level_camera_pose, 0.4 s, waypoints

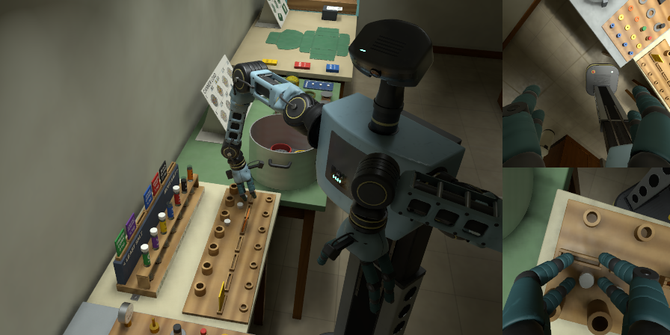R 14 1140 1399, 29 96 3, 10 0 -100, 30, tips 19 -23 131, 19 23 131, -19 23 131, -19 -23 131. L 201 664 578, 0 100 0, -59 0 81, 112, tips 19 66 131, 19 -66 131, -19 -66 131, -19 66 131. Base. Camera 1189, 1 59 81, 100 -2 0
R503785600529596503510500400030t500500500i500500500m500500500r500500500 L550666394500600500441500581112t500500500i500500500m500500500r500500500 B500500500

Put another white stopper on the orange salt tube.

R504787600529596503510500400018t500505500i500492499m500493499r500507499
